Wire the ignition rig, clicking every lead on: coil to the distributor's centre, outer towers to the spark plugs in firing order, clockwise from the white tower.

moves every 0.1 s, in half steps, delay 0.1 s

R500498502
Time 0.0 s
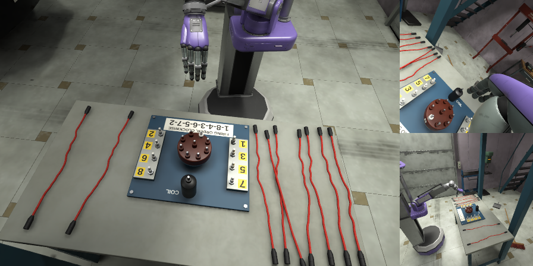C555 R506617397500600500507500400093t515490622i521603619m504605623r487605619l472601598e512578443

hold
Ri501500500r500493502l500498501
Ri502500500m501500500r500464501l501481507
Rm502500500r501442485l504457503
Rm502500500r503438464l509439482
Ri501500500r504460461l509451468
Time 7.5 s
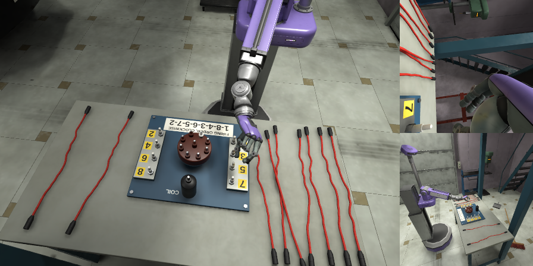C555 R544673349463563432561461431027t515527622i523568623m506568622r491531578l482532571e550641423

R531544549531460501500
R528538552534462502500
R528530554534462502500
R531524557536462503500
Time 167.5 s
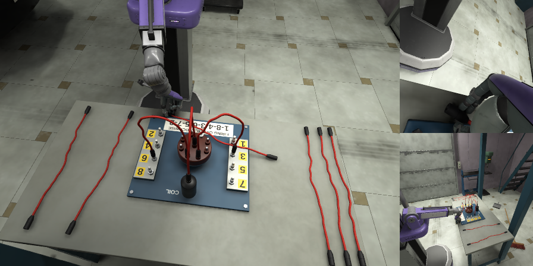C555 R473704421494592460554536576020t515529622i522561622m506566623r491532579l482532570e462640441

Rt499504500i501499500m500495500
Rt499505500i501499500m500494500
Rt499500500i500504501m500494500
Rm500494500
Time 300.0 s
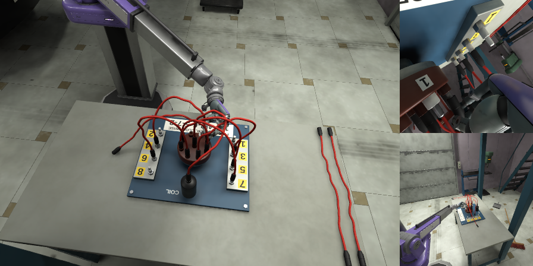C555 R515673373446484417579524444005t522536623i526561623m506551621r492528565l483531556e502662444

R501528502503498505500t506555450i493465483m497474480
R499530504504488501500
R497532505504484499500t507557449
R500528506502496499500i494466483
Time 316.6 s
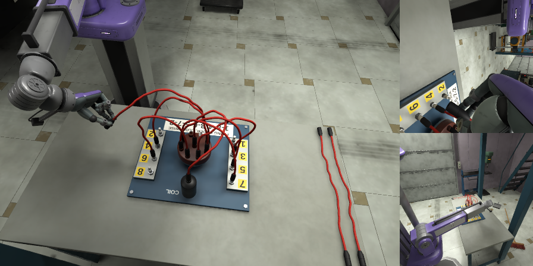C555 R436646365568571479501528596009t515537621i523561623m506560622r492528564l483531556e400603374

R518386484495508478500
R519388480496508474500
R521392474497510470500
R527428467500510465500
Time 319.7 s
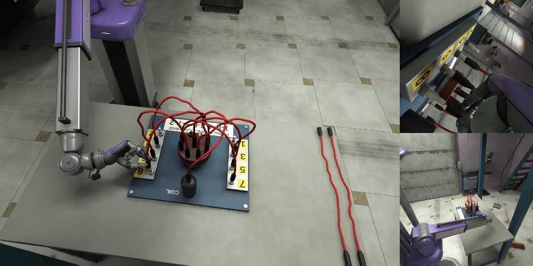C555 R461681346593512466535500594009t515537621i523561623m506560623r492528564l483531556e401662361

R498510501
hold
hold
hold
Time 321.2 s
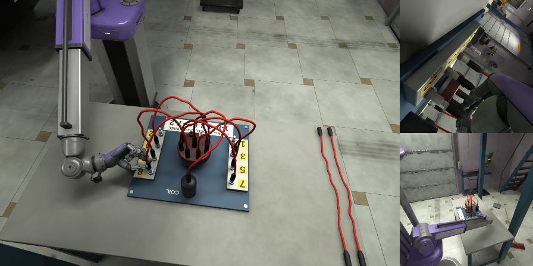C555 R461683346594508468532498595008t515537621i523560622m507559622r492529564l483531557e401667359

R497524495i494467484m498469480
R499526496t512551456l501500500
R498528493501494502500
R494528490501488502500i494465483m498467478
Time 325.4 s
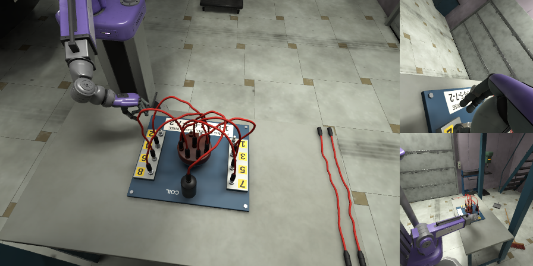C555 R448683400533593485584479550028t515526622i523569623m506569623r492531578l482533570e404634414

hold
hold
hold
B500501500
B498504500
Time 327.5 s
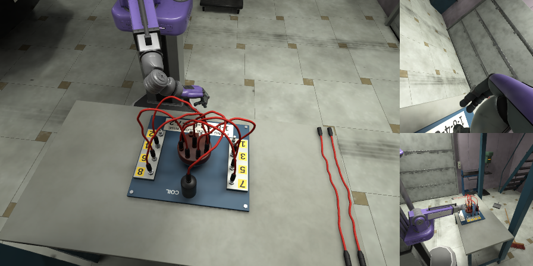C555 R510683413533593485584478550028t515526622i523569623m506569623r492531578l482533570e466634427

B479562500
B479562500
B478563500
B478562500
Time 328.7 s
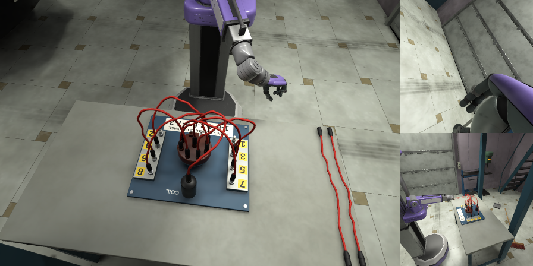C555 R594683432533593485584479550028t515526622i523569623m506569623r492531578l482533570e552634447

B486542500
B487538500
B488534500
B490530500
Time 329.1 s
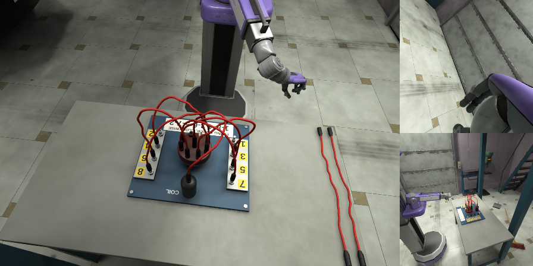C555 R613683436533593485584479550028t515526622i523569623m506569623r492531578l482533570e570634450

B491525500
B493521500
B495516500
B496511500
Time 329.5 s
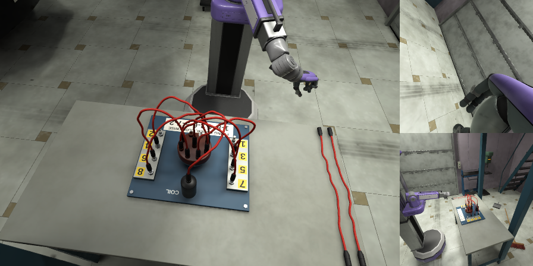C555 R622683439533593485584479550028t515526622i523569623m506569623r492531578l482533570e578634452

B498506500
hold
hold
hold
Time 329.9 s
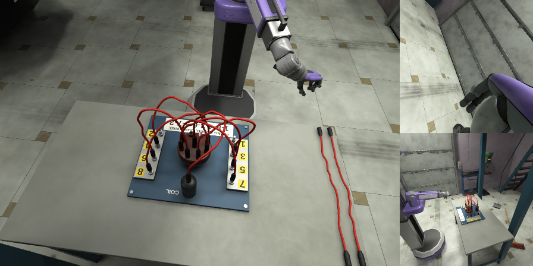C555 R626683439533593485584479550028t515526622i523569623m506569623r492531578l482533570e581634453

hold
R507502481503508505500
R512508460506516510500
R519512439509524513500
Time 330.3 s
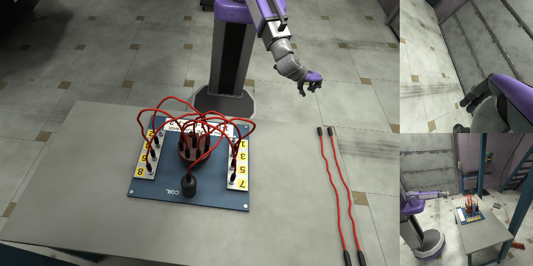C555 R626683438531594485585479548028t515526622i523569623m506569623r492531578l482533570e582634452

R525516424513530516500
R530520411514534520500
R534522403513538522500
R534520403514538520500
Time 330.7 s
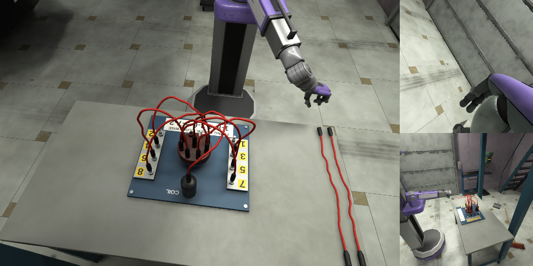C555 R632688419514598490596489525028t515526622i523569623m506569623r492531578l482533570e593636435

R531520409512536517500
R526518420510532517500
R523516432509528515500
R517512449506522510500
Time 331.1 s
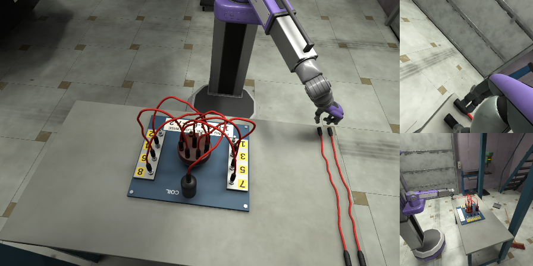C555 R638692403500600497600500502028t515526622i523569623m506569623r492531578l482533570e601637423

R512508460502518507500
R507502479501510504500
hold
hold
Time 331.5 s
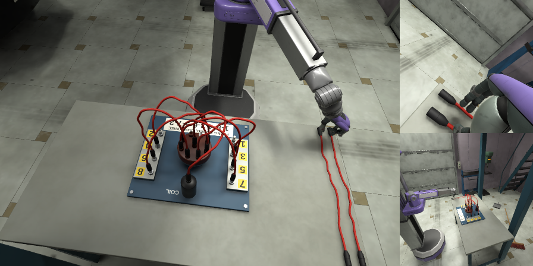C555 R641695394494600501599506489028t515526622i523569623m506569623r492531578l482533570e607638416

hold
R490516514
R485534525
R487540526
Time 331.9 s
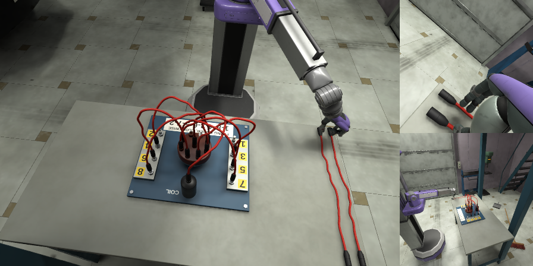C555 R640696395494600501599506489028t515526622i523569623m506569623r492531578l482533570e606639417

R494540517
R496534507
R497524503
hold
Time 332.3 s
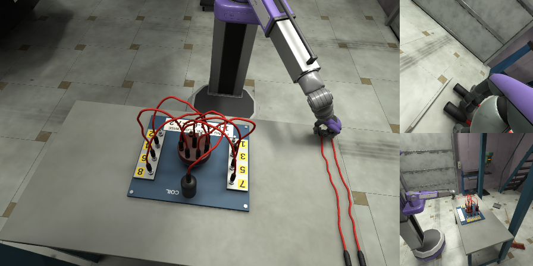C555 R639705398494600501599506489028t515526622i523569623m506569623r492531578l482533570e605646420

R497504503
hold
hold
Rt500504500i500498500m501498500
Rt500505500i500496500m501496500
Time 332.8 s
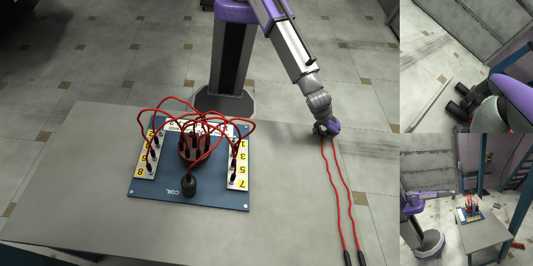C555 R639706399495600500599505489027t515527622i523569623m506568622r492531578l482533570e605647420

Rt500505500
Rt500505500i500496500m500496501
Rt500504500i500496500m500497501
Rt500504500i500496500m500496501
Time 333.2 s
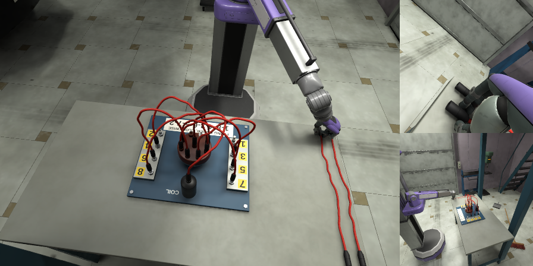C555 R639706399495600500599505489016t515533622i523564623m506564623r492531578l482533570e605647420

Rt500504500i500496499m500495500
Rt500499500i501500500m500495500
Ri500501500m500495500
R498504501t501502499m500499500
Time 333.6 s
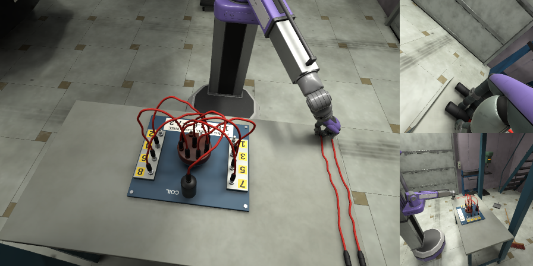C555 R639706399495600500599505489014t515533623i524563623m507560623r492531578l482533570e605647420

Rt502516495i499495499m499495498r500500498l501499499
Rt503528488i498488497m499490495r500499496l501499497
Rt504534482i498483495m499484492l502499496
Rt504531483r500499496l502499496
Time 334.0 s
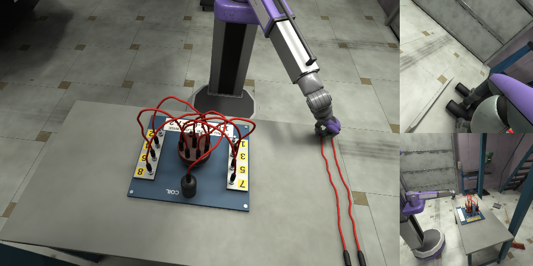C555 R639706399495600500599505489009t515537621i524562623m506559622r492530576l483532567e605647420

Rt505531483r500499496l502499496
Rr500499496l501499496
Rt505532483i496483495m497484492r500499496l501499496
Rr500499496l500499496
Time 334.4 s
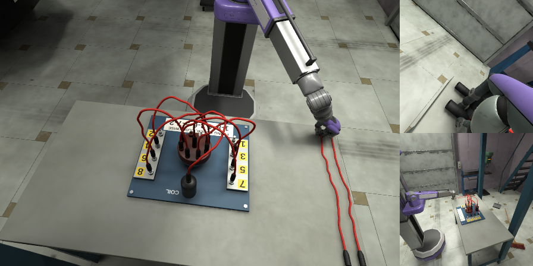C555 R639706399495600500599505489009t515537622i525561623m508559622r492529572l484531563e605647420

Rt505533482m498483492r500499496
Ri498483494r500499496l500500498
Rr500499496l500501498
hold
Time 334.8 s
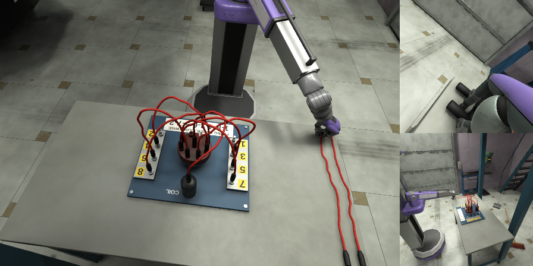C555 R639706399494600501599506489008t514536622i523561623m501557622r492528568l483530559e605647420

R498490500
R498468501r500500497l500501499
R500448518498498500500t505531484i498484495m504487494
R501440548496498499500t504525489i499488497m505490496
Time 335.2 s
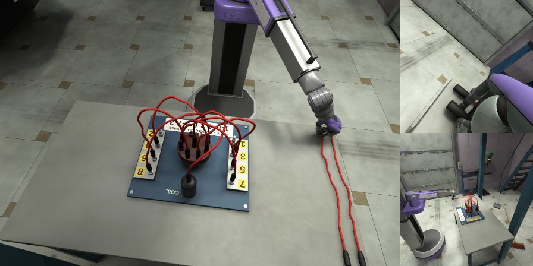C555 R639700400494600500599506490008t514536622i523561622m501557622r492528565l483531557e605642422

R502446577496498499500r500501498
R496460598494496499500
R483472609495492497500t503529486i497485496m499485493
R469476610495488495500t504533483i497484495m499484492
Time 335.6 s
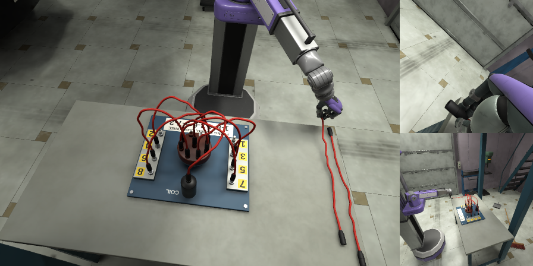C555 R638692416495600496600504492009t516536622i524561622m506558623r492528564l483531556e604636436

R448478600497484495500t505536481i497482494m499483491
R427480587499480498500
R412484573499476498500t503536480
R401486560499474498500t503537480m495483491
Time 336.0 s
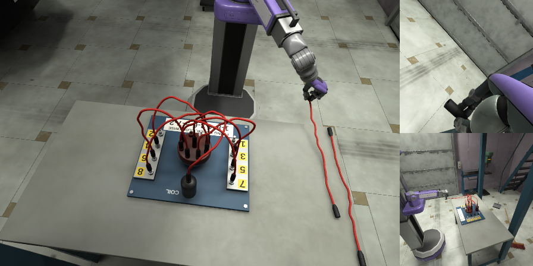C555 R624688438500600493600501507008t518535623i525560622m509557623r492529564l483531556e588631459

R394486546500472498500
R388488536502470500500
R388490528502470500500
R384488521500468502500
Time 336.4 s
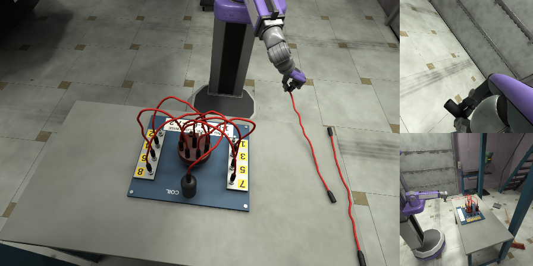C555 R604685445502600492597500525008t518535623i525560622m510557623r492529564l483531556e574629462

R383488516500468502500
R382488512500468502500
R382488510498470500500
R380488509496472499500
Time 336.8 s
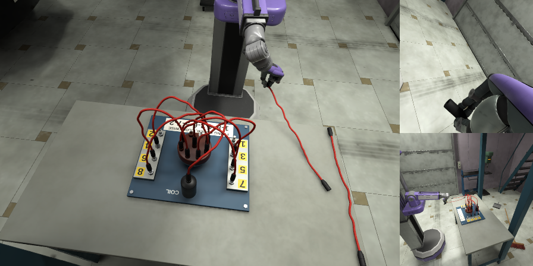C555 R580683449505600491589500546008t518536623i525560622m510557623r492529564l483531556e557627461

R380488509496476499500
R380488509494480499500
R378488511495482497500
R379488513493486496500
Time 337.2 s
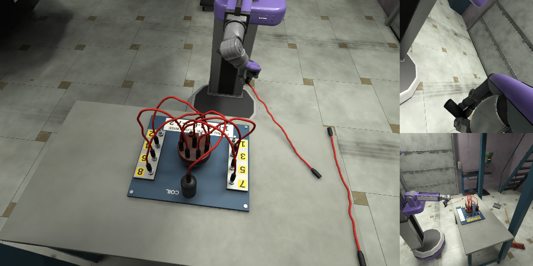C555 R556680451509599488580500560008t518536623i525560622m510557623r492529564l483531556e538625461

R381486514493488496500
R383486516491490496500
R378486517491494494500
R379486515489498493500
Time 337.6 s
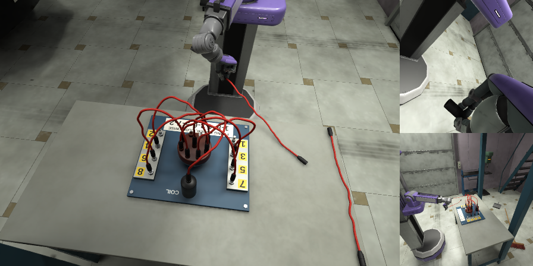C555 R531677454515597483575500566008t518536623i525560622m510557623r492529564l483531556e518624463

R382484512485500492500
R380482509481504493500
R380482503477508492500
R382482493474512489500
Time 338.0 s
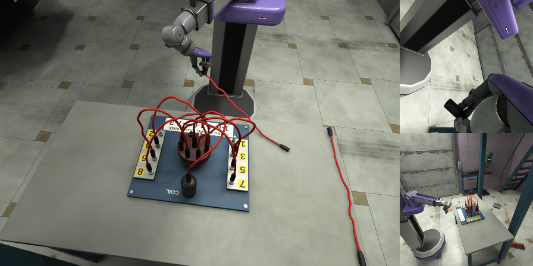C555 R507674455522593471576503565008t518536623i525560622m510557623r492529564l483531556e495622468

R385482480471516485500
R388482468467518482500
R397482458466518479500
R408484446465516475500
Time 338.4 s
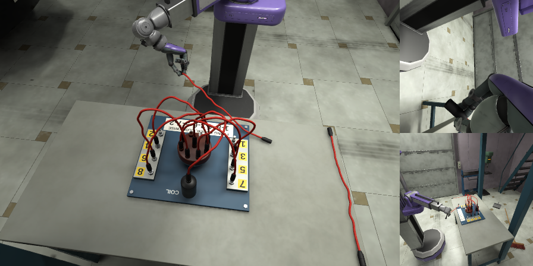C555 R482669448529579446584505553008t518536623i525560622m509557623r492529564l483531556e464622474

R421490435464512472500
R433494428462510472500
R447498421461510474500
R461504416460512478500
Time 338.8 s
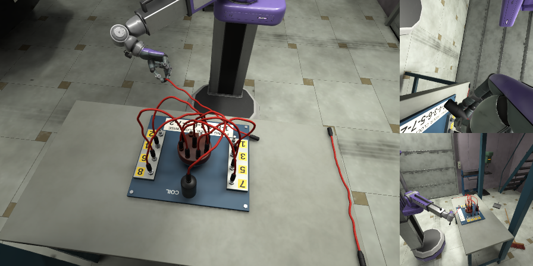C555 R469667434538558428588501547008t518536623i525560622m509557623r492529564l483531556e448629471

R473510409457516481500
R481516403457518483500
R493522397459518484500
R503528396462518486500
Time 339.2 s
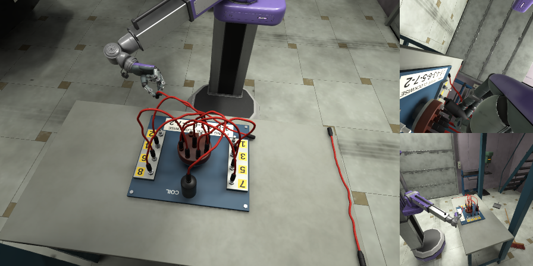C555 R464669411535525410593500536008t517536623i525560622m509557623r492529564l483531556e440646461

R511532406467518490500
R516536419473516493500
R515536440481514495500
R513536458488508497500
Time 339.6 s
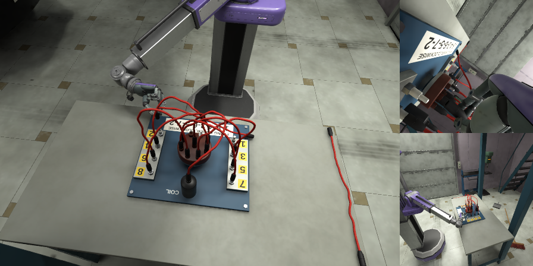C555 R466676394525506403597500526008t517536623i525560622m509557623r492529564l483531556e444660451

R506528477496504499500
R502514490498502500500t502534482i496484494m496484492
Rt501528487i497487496m496487494
hold
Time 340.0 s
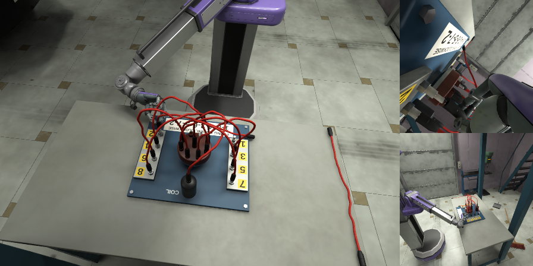C555 R467680390524503403597500524008t517535623i524560622m510557623r492529564l483531556e445665449

hold
hold
R502498500
R504496501
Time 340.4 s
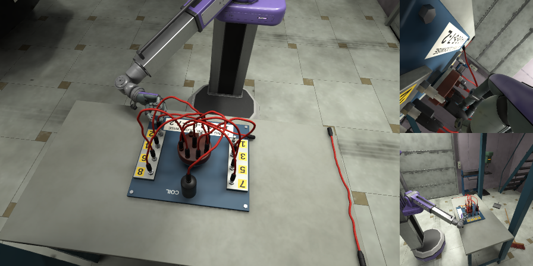C555 R467679390524503403597500524008t516535623i524560622m507558623r492529564l483531556e445665449

hold
hold
hold
hold
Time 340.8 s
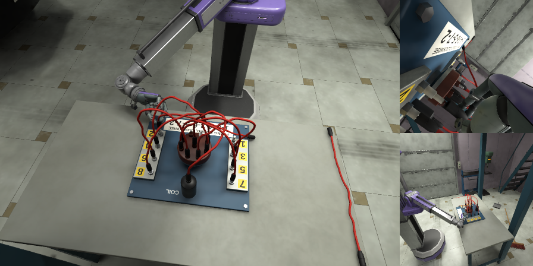C555 R467679390524503403597500524008t516535623i524560622m507558623r492529564l483531556e445665449

R497502503
R495506505
R497508503
R500508502
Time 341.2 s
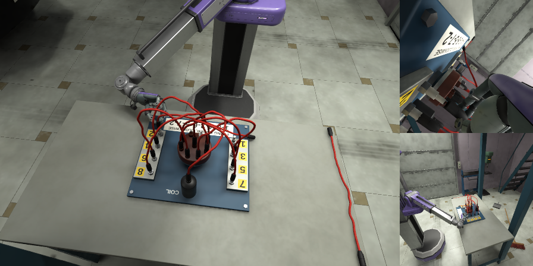C555 R466680391524503403597500524008t516535623i524560622m507558623r492529564l483531556e445665449

R500510502
R500512502
Rt504532484i497485495m498484492
Rt505535482i497484494m498483491
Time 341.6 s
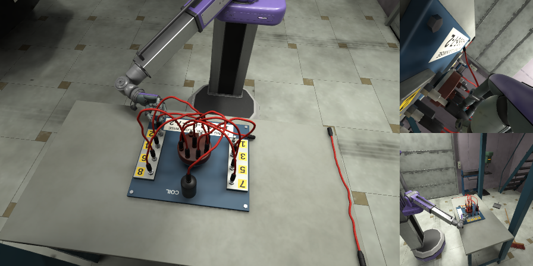C555 R466681391524502403597500524008t514535623i524560622m505558623r492529564l483531556e444667449

R500508498t506537480i496482494m500481490
hold
hold
R500500500
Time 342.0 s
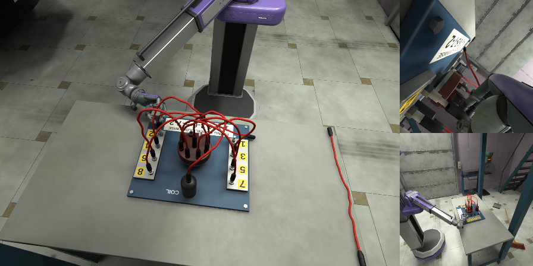C555 R467682391524503403597500524008t512535623i522559622m505558623r492529564l483531556e444668449

R500494500
R500488498
R500482500t506531486i499487496m500485493
Rt506529487i500488496m500486493
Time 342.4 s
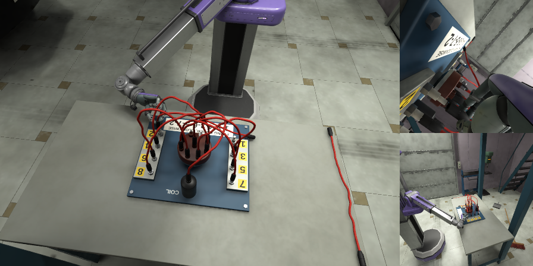C555 R466680391524503403597500524008t512535623i522559622m505558623r492529564l483531556e444665449

hold
hold
R507500496
R514502493
